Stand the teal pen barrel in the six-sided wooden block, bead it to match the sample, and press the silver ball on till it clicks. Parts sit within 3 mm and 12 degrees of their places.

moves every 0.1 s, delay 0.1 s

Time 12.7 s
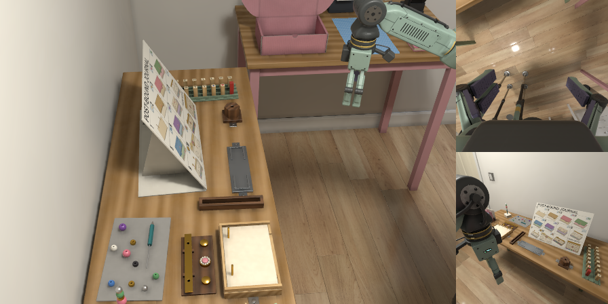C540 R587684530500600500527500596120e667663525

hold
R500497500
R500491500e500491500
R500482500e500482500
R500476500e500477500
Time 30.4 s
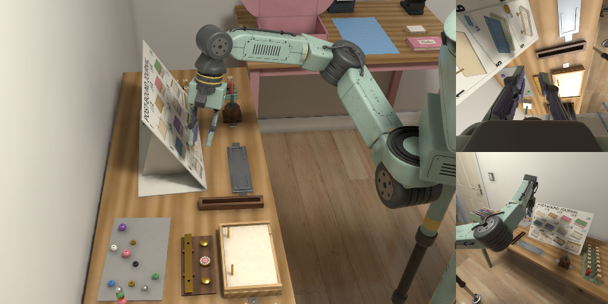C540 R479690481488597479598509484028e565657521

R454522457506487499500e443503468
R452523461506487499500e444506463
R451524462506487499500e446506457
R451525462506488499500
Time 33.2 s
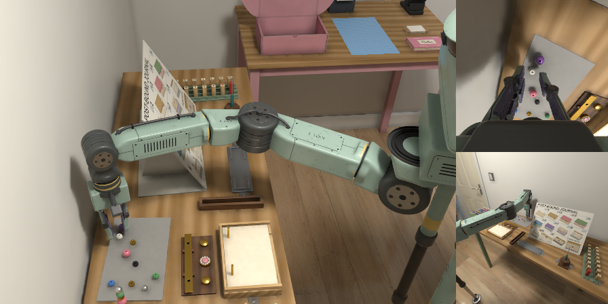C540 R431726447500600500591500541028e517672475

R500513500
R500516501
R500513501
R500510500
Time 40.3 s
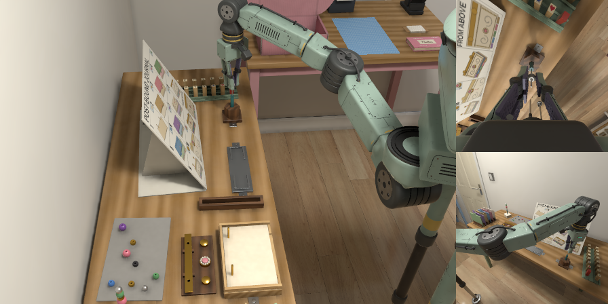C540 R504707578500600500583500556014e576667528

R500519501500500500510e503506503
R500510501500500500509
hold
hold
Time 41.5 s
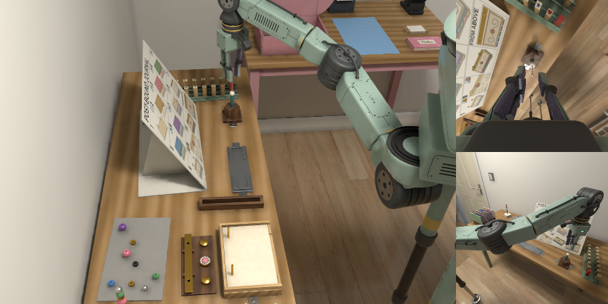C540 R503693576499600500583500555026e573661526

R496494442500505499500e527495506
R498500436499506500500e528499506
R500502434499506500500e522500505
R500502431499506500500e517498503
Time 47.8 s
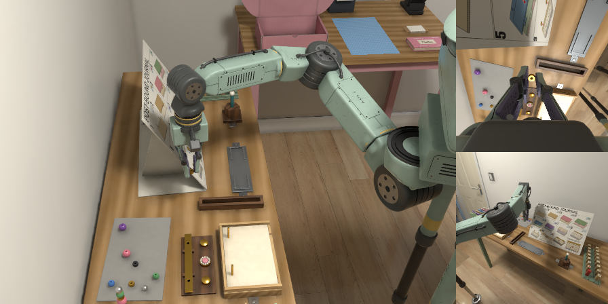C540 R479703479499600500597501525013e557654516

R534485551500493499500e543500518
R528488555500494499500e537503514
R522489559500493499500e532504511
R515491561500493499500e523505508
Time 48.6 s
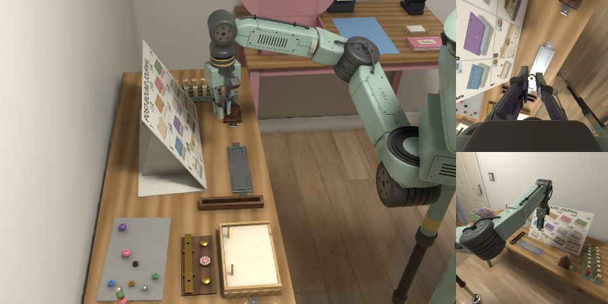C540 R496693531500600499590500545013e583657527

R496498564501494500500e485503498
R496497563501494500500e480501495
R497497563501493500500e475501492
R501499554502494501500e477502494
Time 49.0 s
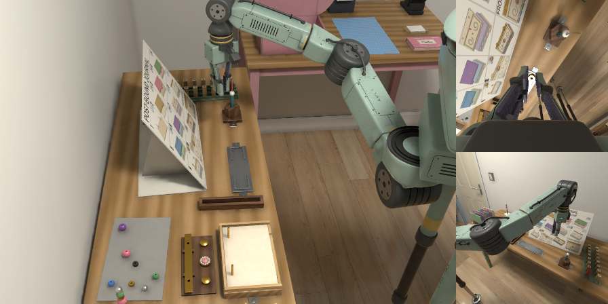C540 R496692555500600498586501552013e577657526

R504500545502496500500e479500492
R508500535502498500500
R509501528
R510503525
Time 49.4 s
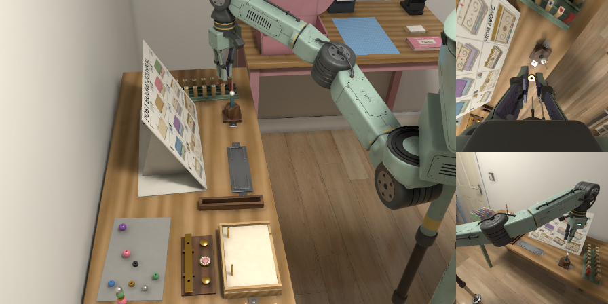C540 R499692575500600499583500556013e568658523

R508503522
R505502513
R501501504
R500500501
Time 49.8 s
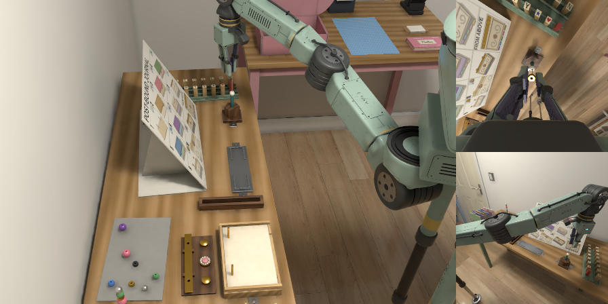C540 R501693581500600500583500556013e564659521

hold
hold
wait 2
R503501496
R506502492
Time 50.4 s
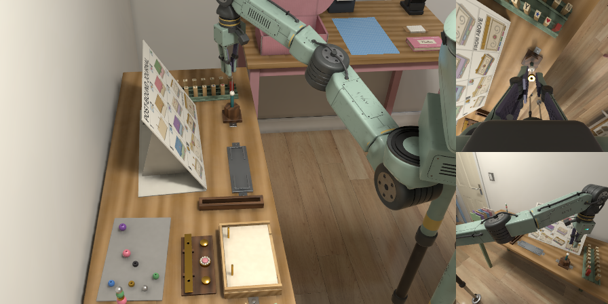C540 R501693581500600500583500556013e564659521

R506504494
R502505497
R500507499
R500506500
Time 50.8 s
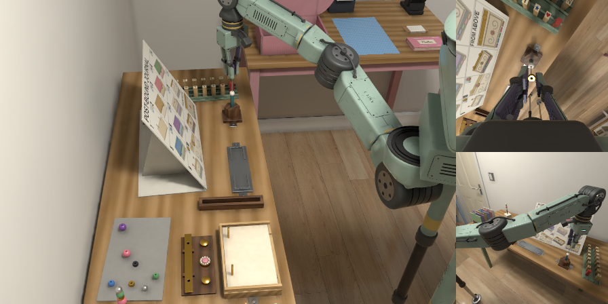C540 R503694579500600500583500556013e571660524

R500503500
hold
hold
hold
R500508500
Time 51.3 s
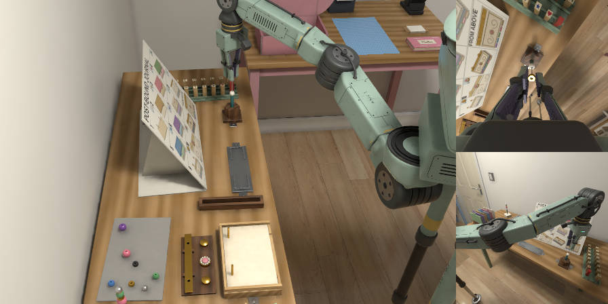C540 R503696578500600500583500556013e571660525

R500517500
R500524500e509509505
R500524499
R500520499
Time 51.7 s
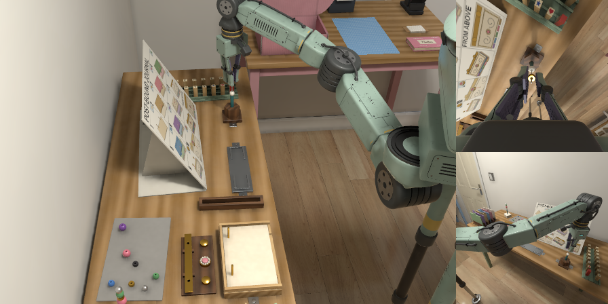C540 R503702578500600500583500556013e574663526

R500514500500500500510
R500507500500500500509
hold
R500500500
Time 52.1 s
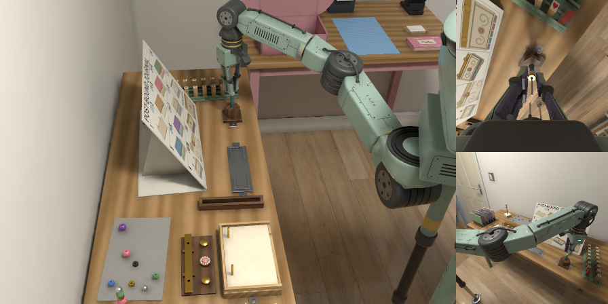C540 R503709578500600500583500556022e576666528

R500500500
hold
hold
R500487500
R500473500
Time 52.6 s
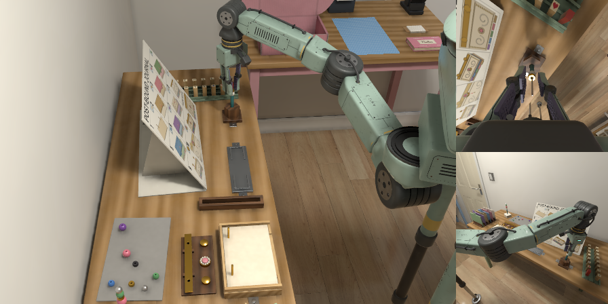C540 R503707578500600500583500556022e575666527

R499459498
R498456493500500500509
R496471474e506483498
R494492454e526492506
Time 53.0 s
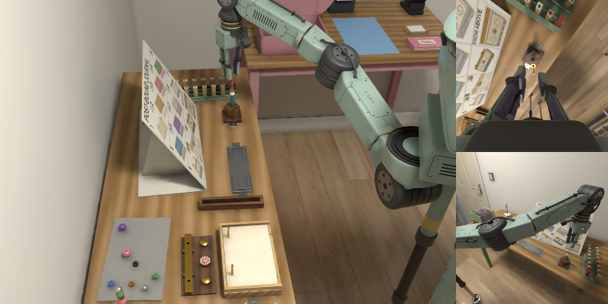C540 R502691573500600500583500556029e573658525

R496505443e532500509
R498509438e528503508
R500510436e523503506
R501510437e516503504
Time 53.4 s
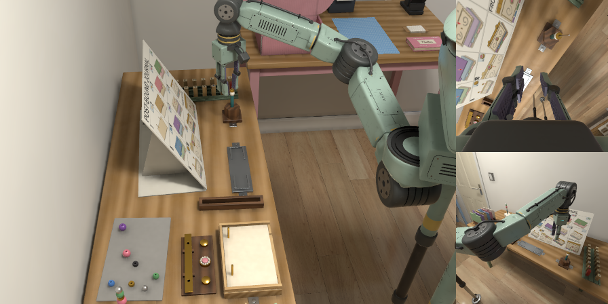C540 R501694548500600501583499556031e585658528

R499510436e510502502
R498511435e503502501
R496511436e496501500
R492511437e489500498
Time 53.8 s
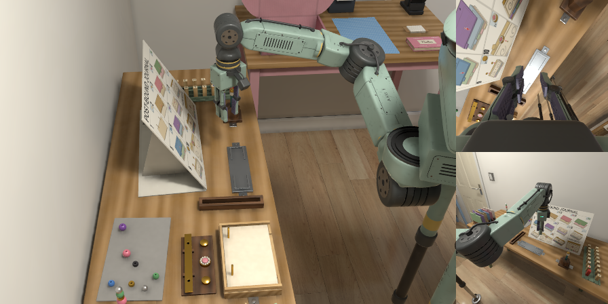C540 R500697524500600501583499556031e588658528

R488511438e480499496
R483512437e473499494
R478511442e466497490
R473511443
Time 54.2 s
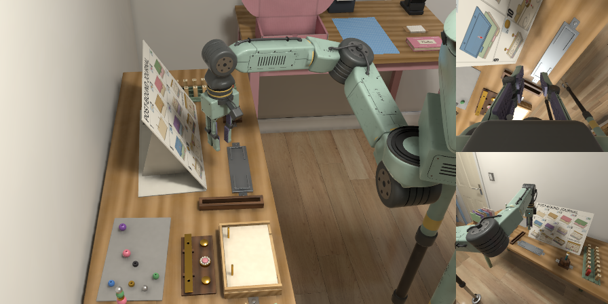C540 R494702498500600501583499556031e580657526

R469510447
R465510449e453501479
R461510451e452500474
R457509453e451503470
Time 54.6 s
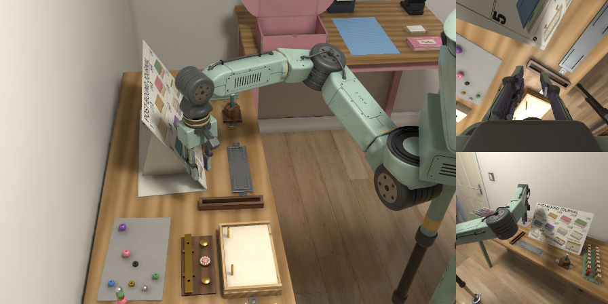C540 R480706475501600500583499556031e561657519

R455509456e452505466
R454510457e454506462
R454510459e457507459
R454509459e459509455
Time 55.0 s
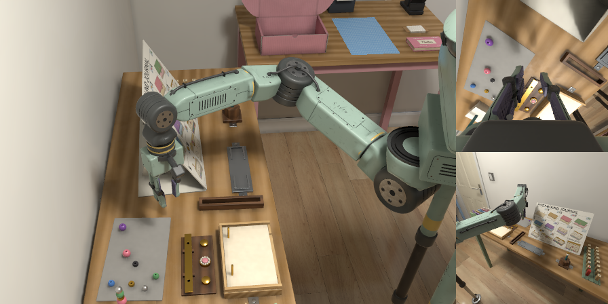C540 R460710456501600500583499556031e539659504

R454510458e460511450
R456513459e465512448
R467519467e475513459
R479525476e484514473
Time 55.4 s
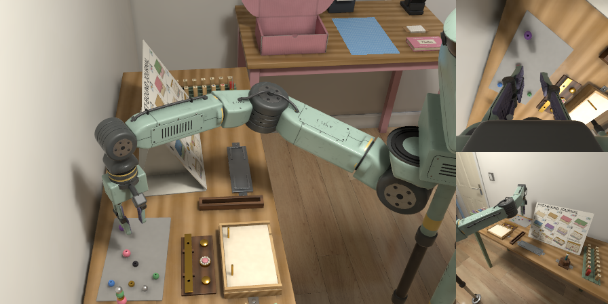C540 R441716437501600500583499556031e520664478

R489527487
R495526494
R498517498
hold
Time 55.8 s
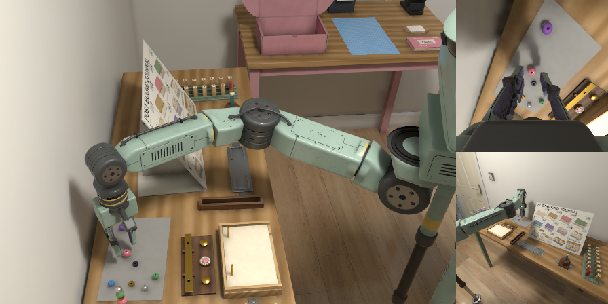C540 R437726433500600500583499556031e517670475

hold
hold
hold
R500507500
R501513501
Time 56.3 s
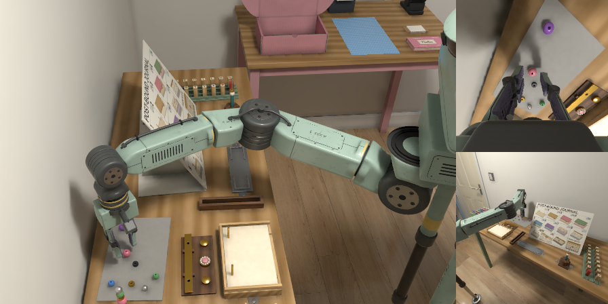C540 R437726433500600500583500556031e517670475

R501516501
R501514501
R500510500
R500506500
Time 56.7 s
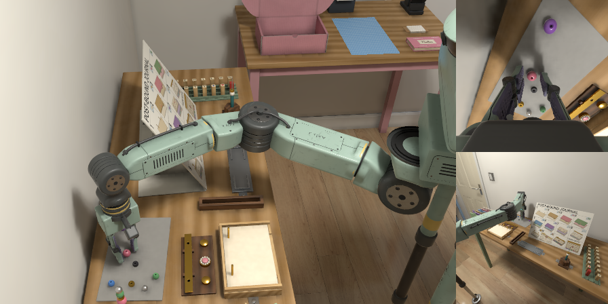C540 R438732433500600500583500556031e517673477

R500503500
hold
hold
R500500500500500500484
hold
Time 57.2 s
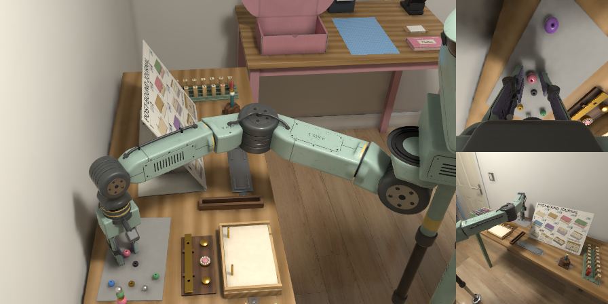C540 R438734433500600500583500556031e517674477

hold
hold
hold
R500500500500500500496
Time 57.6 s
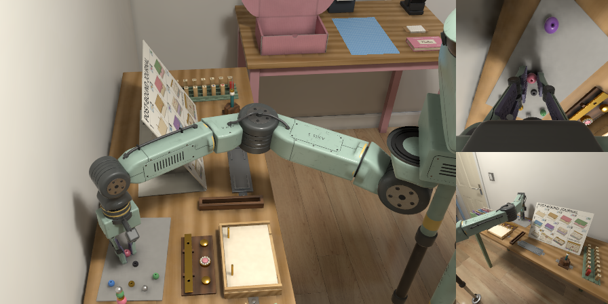C540 R438734433500600500583500556018e517674477

hold
hold
R500487500e502489499
R501472502
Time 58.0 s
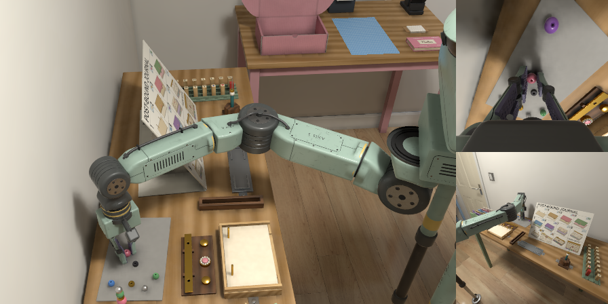C540 R438733433500600500583500556017e517674477

R508461512
R519461524
R531470535
R542481542e535485551
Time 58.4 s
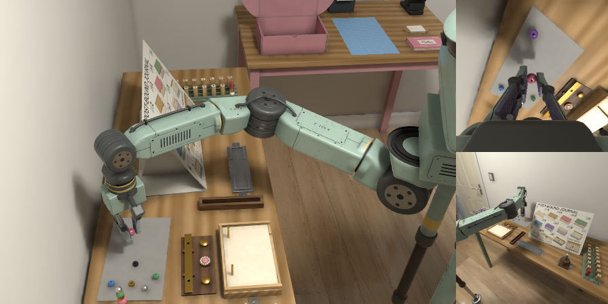C540 R443718440499600500583500556017e521666482

R547488544e541487552
R549490544e544489548
R550490545e547491544
R549489546e549494540
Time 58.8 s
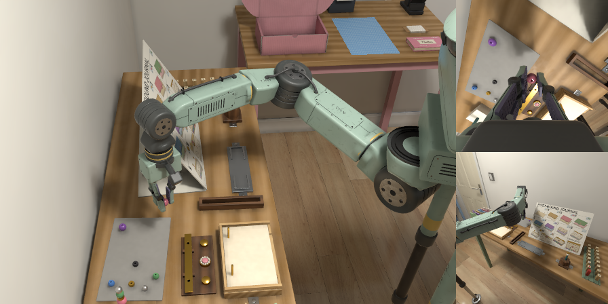C540 R466712461499600500583501556017e543659508

R546489548e550495535
R542489549e549496529
R538489552e549498525
R534488555e545500520
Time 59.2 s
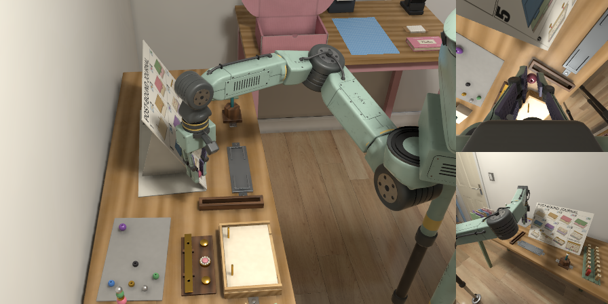C540 R482707479499600500583501556017e560658519

R528488559e542501516
R522489562e536501512
R515489564e527501508
R510489565e519502505
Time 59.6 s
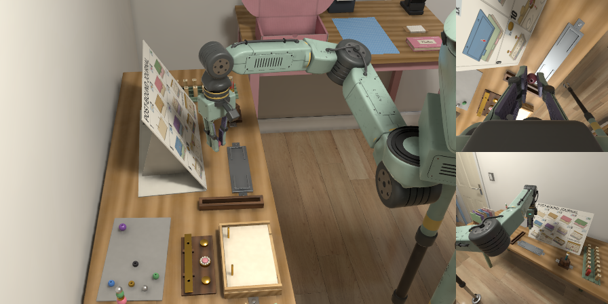C540 R494702505500600500583500556017e578658526

R504489565e509501502
R500489564e501500500
R498489565e494498498
R497490566e488497496
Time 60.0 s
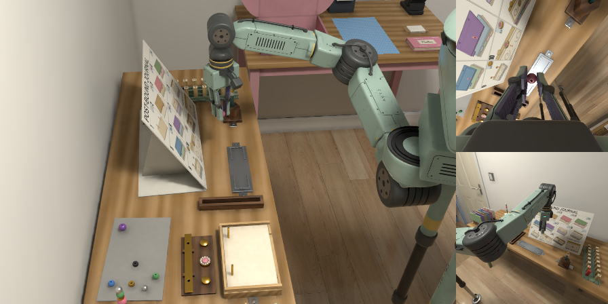C540 R496697533500600499583500556017e583659527

R497489566e482497494
R498489565e474498492
R501492559e473498491
R504495550e475499491
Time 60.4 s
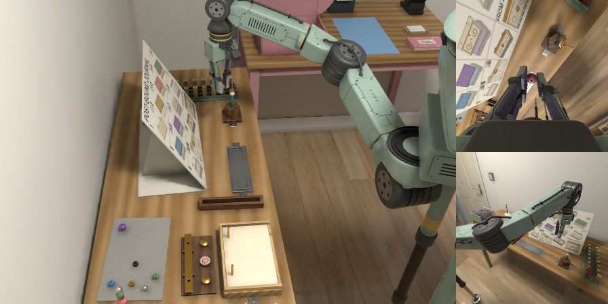C540 R495693560500600498583501556017e575658525

R507498540e481499493
R509501531
R509503526
R508503523
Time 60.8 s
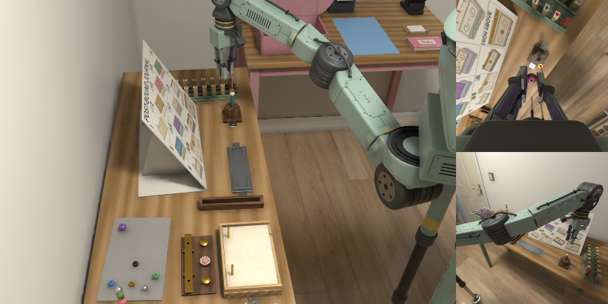C540 R499692576500600499583500556017e567658522

R505502514
hold
hold
hold
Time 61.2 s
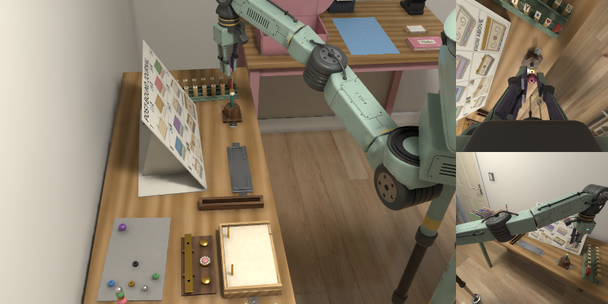C540 R501693581500600500583500556017e563658521

hold
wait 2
R504501495
R508502491
R507504493
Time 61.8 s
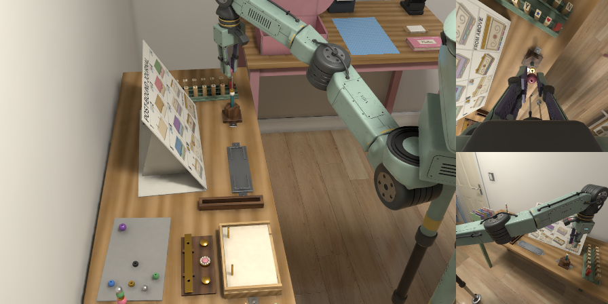C540 R502693580500600501583499556017e565658522

R503505496
R500507499
R500506500
hold
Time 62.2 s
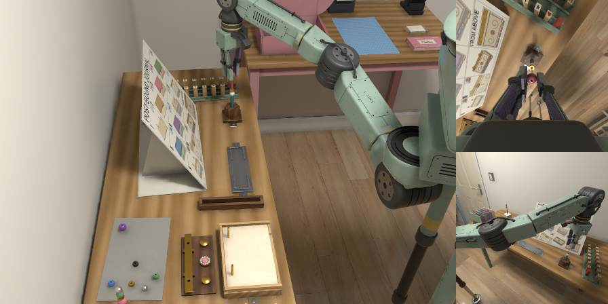C540 R503696578500600500583500556017e571660525

R500501500
hold
hold
R501507500
R501515500
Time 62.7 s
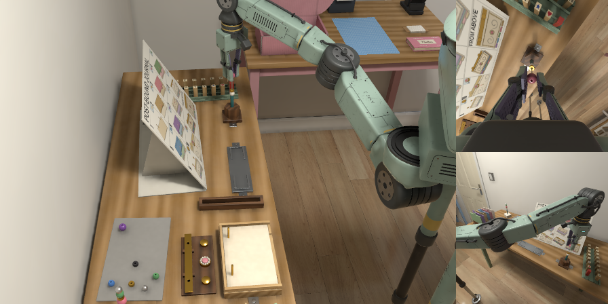C540 R503697578500600500583500556017e572661525

R500520500
R499520499e507507504
R500517499
R501511500500500500510
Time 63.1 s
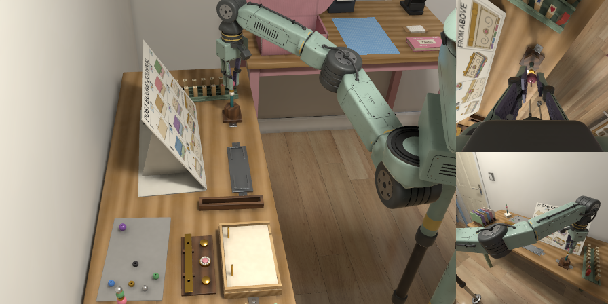C540 R503705578500600500583500556017e574664527

R500506500
hold
hold
hold
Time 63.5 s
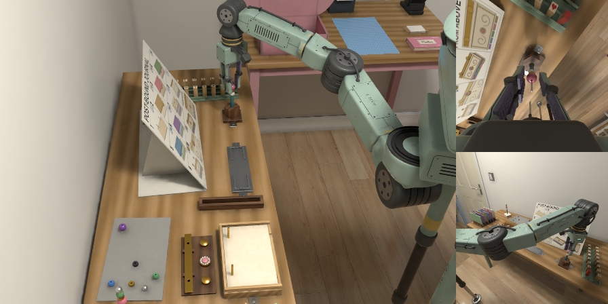C540 R503707578500600500583500556027e576665527

hold
R500486500
R500472499
R498461493
R496461483
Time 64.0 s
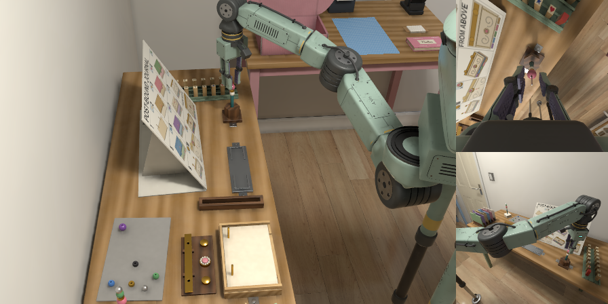C540 R503701578500600500583500556027e574662526

R493478463e512486500
R491498445e526495506
R492509437e526500507
R493510436e519502505
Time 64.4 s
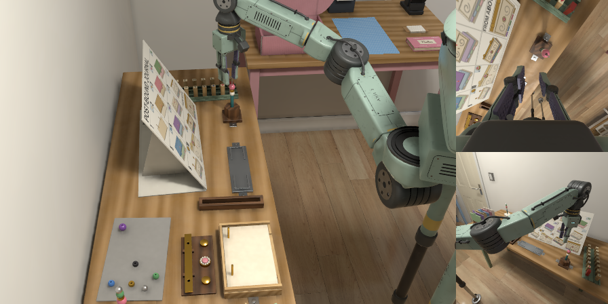C540 R500692560500600501583499556027e581657526

R493510434e512502503
R493510435e506500501
R492510433e499501500
R491510433e493501499
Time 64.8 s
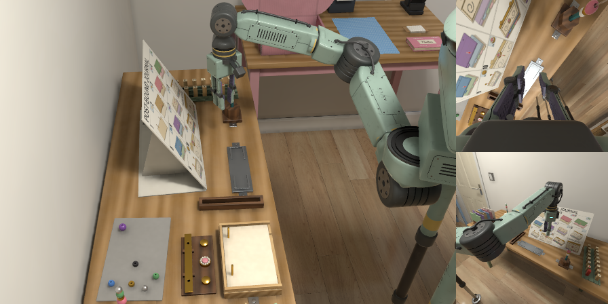C540 R497696532500600501583499556027e584657527

R489510436e487500497
R487510435e481499495
R484510435e475499493
R482510436e469498490
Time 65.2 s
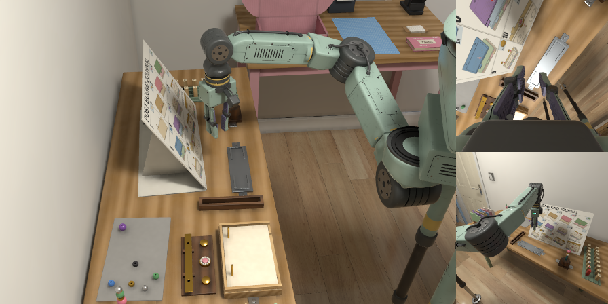C540 R492700504500600501583499556027e576656525

R479510438e466498487
R476510438e461499483
R474510440e458500479
R472509442e456501475
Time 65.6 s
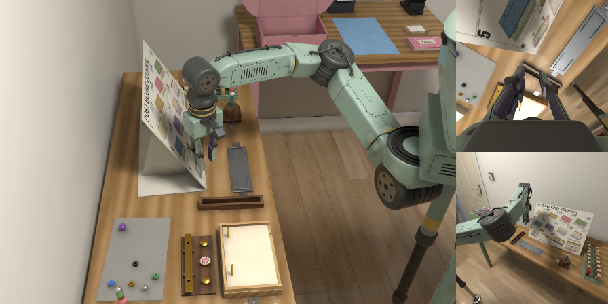C540 R482704478501600501583499556027e559655517

R469509443e455502471
R468509445e456503467
R466509444e456504462
R465509446e459505459
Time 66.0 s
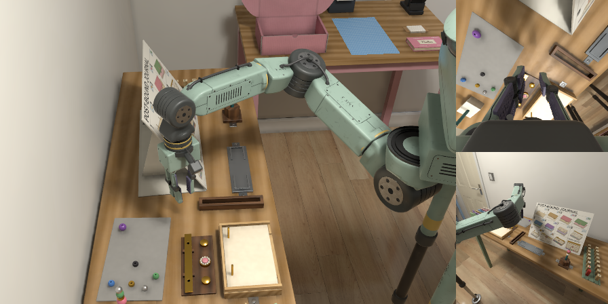C540 R470708456501600500583499556027e544656507

R464509445e460506454
R464510446e464509452
R465510445e467510448
R468512449e472511448
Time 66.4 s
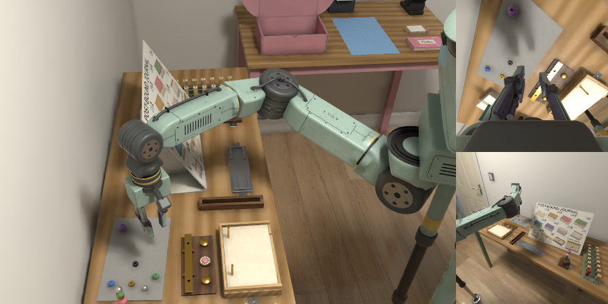C540 R455712432501600500583499556027e526659487

R475518458e480512458
R483524471
R490527485
R496526494
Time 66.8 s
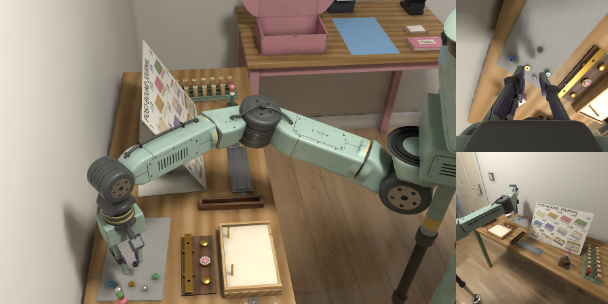C540 R444720413501600500583499556027e515666467

R498517498
hold
hold
hold
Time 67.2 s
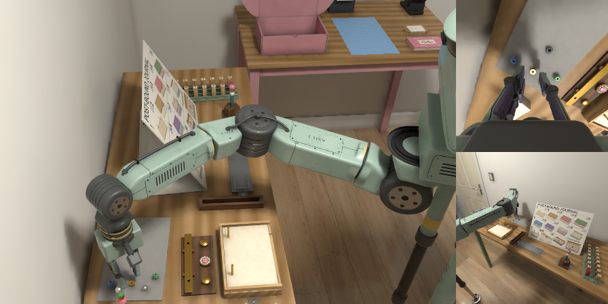C540 R443726412501600500583499556027e515668467

hold
R501506501
R502513501
R502516501
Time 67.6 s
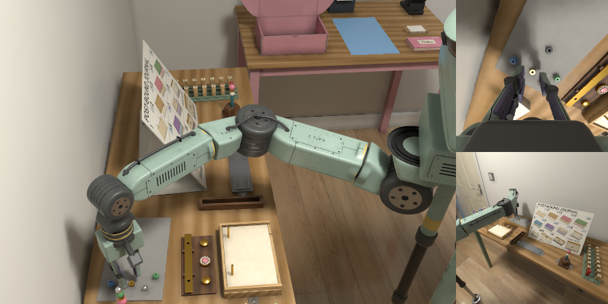C540 R444729412500600500583500556027e515669468

R500514500
R500510500
R500506500
R500503501
